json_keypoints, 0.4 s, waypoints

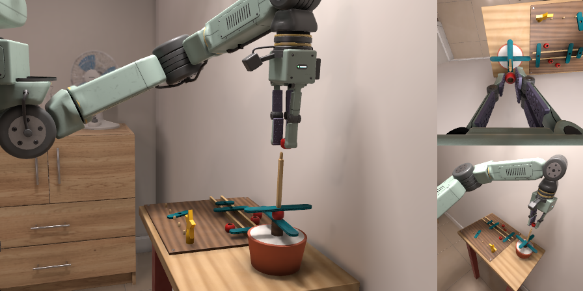R 697 -261 235, 0 0 -100, 0 100 0, 20. Base. Camera 392 -959 353, 25 95 -18, 97 -25 3
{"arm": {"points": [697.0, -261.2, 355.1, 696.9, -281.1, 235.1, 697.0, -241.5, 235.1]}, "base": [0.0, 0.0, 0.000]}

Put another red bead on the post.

{"arm": {"points": [688.2, -260.9, 348.8, 688.1, -277.1, 228.8, 688.2, -245.0, 228.8]}}
